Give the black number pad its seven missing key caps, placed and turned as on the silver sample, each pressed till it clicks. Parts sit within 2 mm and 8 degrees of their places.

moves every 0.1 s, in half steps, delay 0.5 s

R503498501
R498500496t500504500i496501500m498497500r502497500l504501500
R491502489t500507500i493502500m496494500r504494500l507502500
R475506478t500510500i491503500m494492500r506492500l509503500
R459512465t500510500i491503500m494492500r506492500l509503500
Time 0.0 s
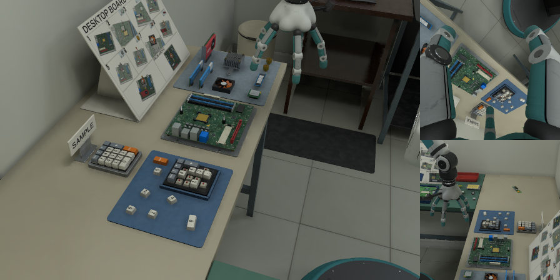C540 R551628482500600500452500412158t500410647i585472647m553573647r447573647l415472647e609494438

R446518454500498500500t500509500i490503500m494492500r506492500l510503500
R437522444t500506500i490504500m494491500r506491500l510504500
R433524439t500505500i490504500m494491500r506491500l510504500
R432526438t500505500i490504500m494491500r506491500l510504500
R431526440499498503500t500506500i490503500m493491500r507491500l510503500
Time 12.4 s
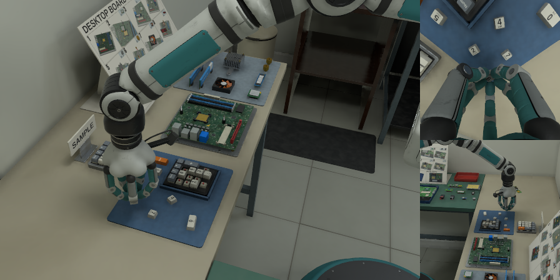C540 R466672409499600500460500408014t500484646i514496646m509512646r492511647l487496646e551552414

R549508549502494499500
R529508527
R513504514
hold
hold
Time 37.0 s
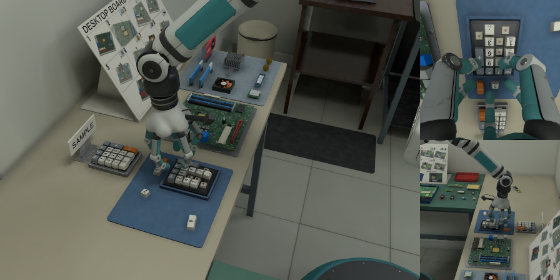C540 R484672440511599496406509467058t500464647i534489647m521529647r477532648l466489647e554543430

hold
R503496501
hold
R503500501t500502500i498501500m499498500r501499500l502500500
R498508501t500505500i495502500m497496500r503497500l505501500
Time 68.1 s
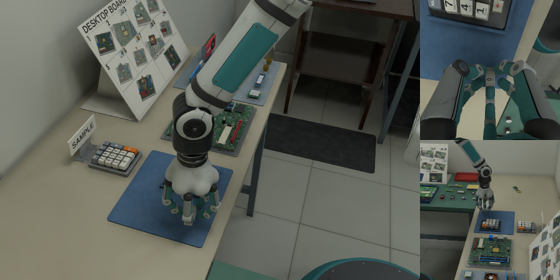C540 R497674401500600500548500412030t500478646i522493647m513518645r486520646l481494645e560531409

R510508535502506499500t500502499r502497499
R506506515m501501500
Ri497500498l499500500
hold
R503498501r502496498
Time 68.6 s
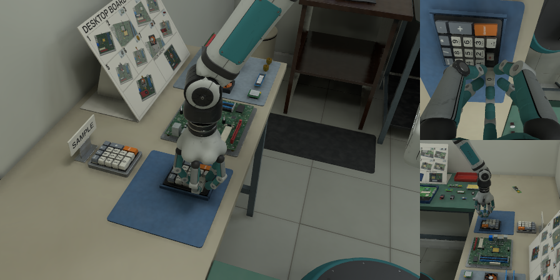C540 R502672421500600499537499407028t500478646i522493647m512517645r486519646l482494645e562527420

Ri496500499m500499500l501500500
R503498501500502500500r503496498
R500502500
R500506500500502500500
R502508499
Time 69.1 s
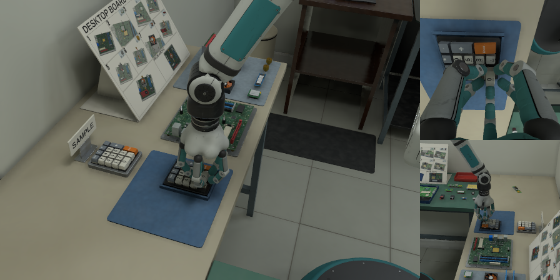C540 R503674426500600500534500406029t500478646i522493646m513518645r486520647l482494645e562528422

R503506501
R503502501
Rt500502499i497500499r502497499
Rt500501500i499500500r501499500
Rt500499500i501500500r500501500
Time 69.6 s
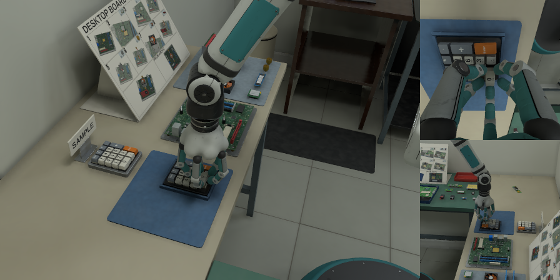C540 R503675426500600500533500406029t500478646i522493647m513517645r486519647l483494645e561529423

Rm501501500l499500500
Rt500499500r499501500l498499500
Rt500499500i501499500m501502500
Rt500497500i503499500m502503500r498502500l496499500
Rt500494500i506498500m504506501r496505500l492498501
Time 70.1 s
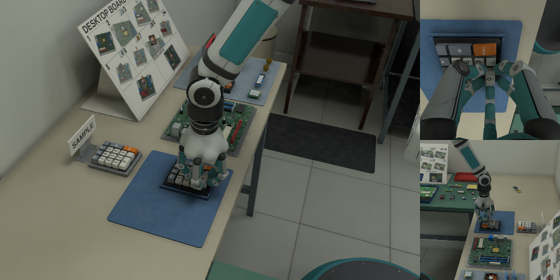C540 R503676426500600500533500406029t500478647i522493647m513517645r486519647l483494645e561529423

Rt500494500r497504500l492498501
Rr498502500l493498501
Ri501499500
Rl498499501
hold
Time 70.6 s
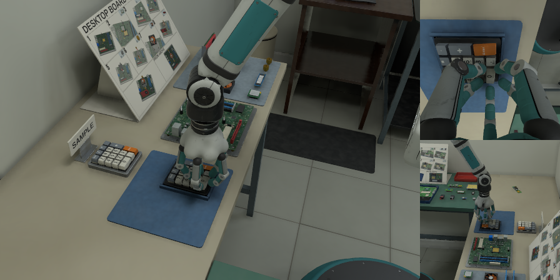C540 R503676426500600500533500406034t500475647i525492647m514519645r485521647l480493645e561529423

hold
R509490501499502492500t500497500i503499500m502503501r498503500l497499500
R515484500500502480500t500496500i504499500m503504501l496499500
R522482501501500471500r498503500
R529484501500500465500m501502500
R527488502499500468500
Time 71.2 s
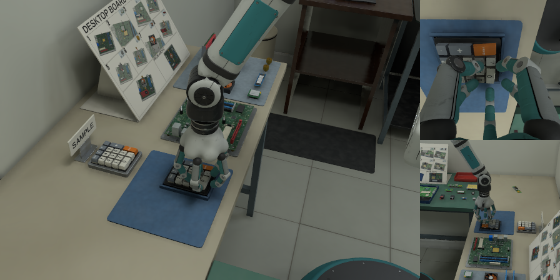C540 R503676426500600500533500406044t500470647i529491647m518524646r482524647l471491647e561529423

R522494500500500474500
R513500501500500485500
R507504501501498493500
R503508501
R502510499499500498500
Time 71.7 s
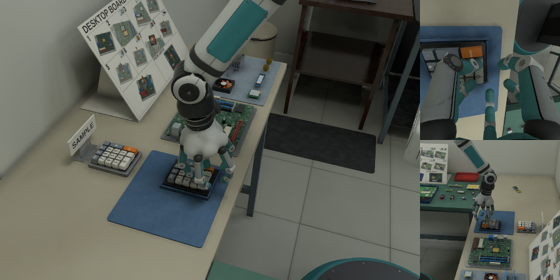C540 R508672426522597500531493405052t500466647i532490647m520527647r480527647l468490647e559532422

R500512500
R501514502
R503512501l496499502
Rl493498503
Rl491497504
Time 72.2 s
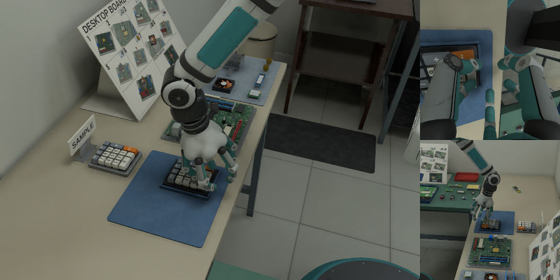C540 R510674426532595501531490405052t500466647i533489647m520527647r480527647l469490646e557536422

Rl490496505
Rl489496505
R507498501t500496500i504499500m502503500r498503500l484494505
R507490501t500493500i507498500m504506500r496506500l478493505
R500474504500500504500t500490500i510497500m506509500r494509500l473491503
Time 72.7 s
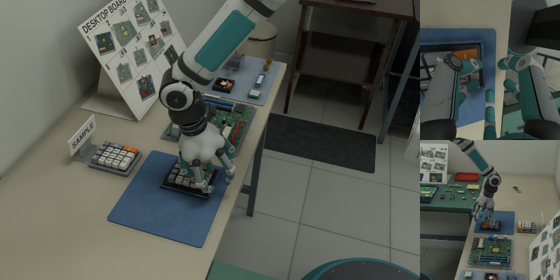C540 R509675426532595500531490405052t500466647i533489647m520527647r480527647l473491644e556538422

R489456509500500511500t500489500i511496500m507510500r493510500l470490501
R478438514501500517500t500489500i511496500m507510500r493510500
R468428518499500522500t500489500i511496500m507510500r493510500l495498499
R466426521499500524500t500492500i509497500l503501499
R466430521500500526500t500495500l506502500
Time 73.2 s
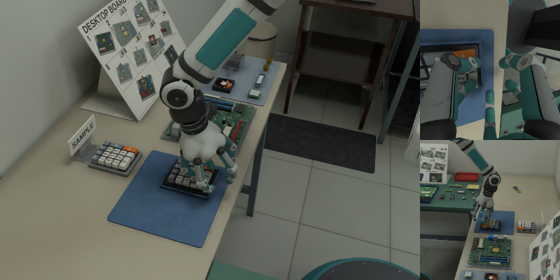C540 R510673426532595500531490405061t500461647i537488647m522531647r478531647l465489647e556537422

R469440520499500524500m502502500l504501500
R474452515500500520500l502501500
R483468511499500513500
R492478506499500509500
R497488503
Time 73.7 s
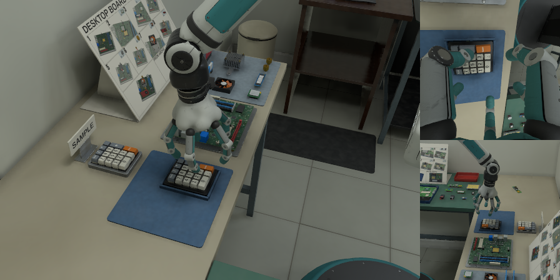C540 R501657430514599500532496405093t500445647i552483647m532544647r468544647l444481647e564524424

hold
R503498501
hold
hold
hold
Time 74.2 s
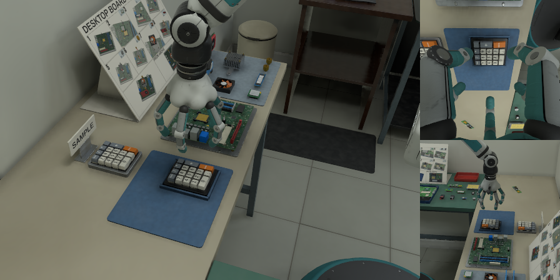C540 R495647433500600500533500405096t500444647i554483647m533545647r468545647l446483647e571516425

hold
hold
hold
hold
hold
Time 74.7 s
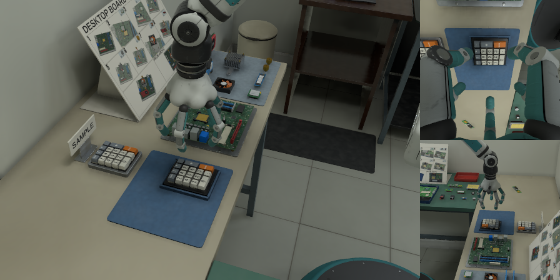C540 R495647433500600500532500405096t500444647i554483647m533545647r468545647l446483647e571516425

hold
hold
hold
hold
hold
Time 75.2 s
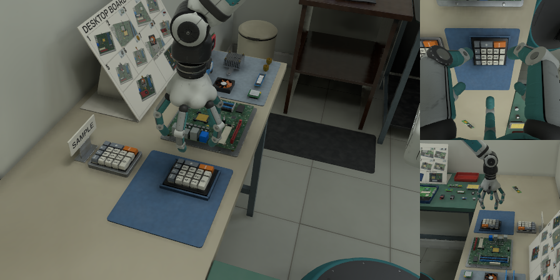C540 R495647433500600500532500405096t500444647i554483647m533545647r468545647l446483647e571516425

done
